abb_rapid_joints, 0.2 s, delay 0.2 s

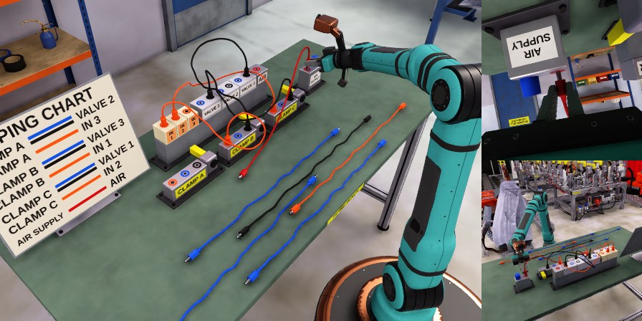R joints 36 5 110 82 37 -99, 760 -349 119, 90 7 -42, -7 100 0, 17. Base. Camera -70 816 908, 53 -51 -67, -70 -72 0
MoveAbsJ [36.2,5.1,110.1,81.8,36.6,-99.4], vmax, fine, tool0;
g_MoveTo 16.5;
Set_base [0.0,0.0,0.0];

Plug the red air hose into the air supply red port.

MoveAbsJ [36.2,5.3,110.3,82.2,36.7,-99.9], vmax, fine, tool0;
g_MoveTo 0.0;
Set_base [0.1,-0.1,0.0];
